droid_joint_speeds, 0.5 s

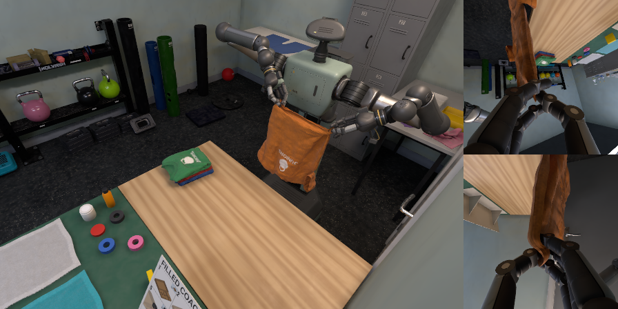R joints 129 48 -92 138 -42 3 29, 419 39 1220, 36 73 -58, -93 29 -22, 0, tips 0 -3 143, 23 -5 143, 0 12 150, -23 -6 143. L joints 127 95 -86 120 -71 45 -29, 427 314 1223, 37 -74 -56, 93 28 23, 0, tips 0 1 143, 23 8 143, 0 -15 151, -23 8 143. Torso joints 708. Base. Camera 1330 595 1824, -55 -51 -66, -70 72 3

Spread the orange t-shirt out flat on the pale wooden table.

[0.00, 0.00, 0.00, 0.00, 0.00, 0.00, 0.00, 1.00, 0.000, 0.000, 0.000, 0.000, 0.000, 0.000, 0.000, 0.000, 0.000, 0.000, 0.000, 0.000, -0.01, 0.00, 0.01, 0.00, 0.00, 0.00, 0.00, 1.00, 0.000, 0.000, 0.000, 0.000, 0.000, 0.000, 0.000, 0.000, 0.000, 0.000, 0.000, 0.000, -0.094, 0.000, 0.000, 0.000]
